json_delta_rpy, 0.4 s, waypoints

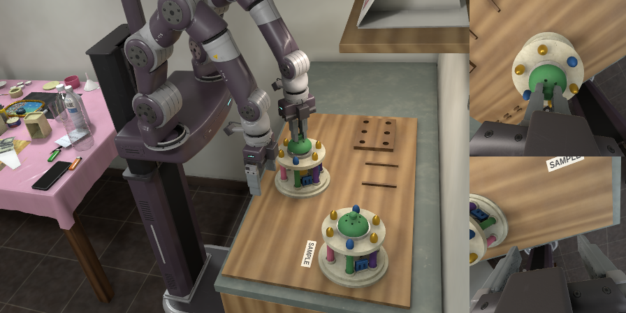R 342 -225 183, -1 0 -100, -12 -99 0, 94. L 393 -19 185, 0 0 -100, -77 -64 0, 17. Base. Camera 673 -1109 944, -34 74 -58, 94 31 -14

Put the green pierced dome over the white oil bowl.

{"right": {"position": {"x": -0.1, "y": -0.1, "z": 0.0}}, "left": {"position": {"x": 0.5, "y": -0.1, "z": -8.9}, "grip": 0.11}, "base": {"forward": 0.0, "left": 0.1, "turn_left": 0.0}}
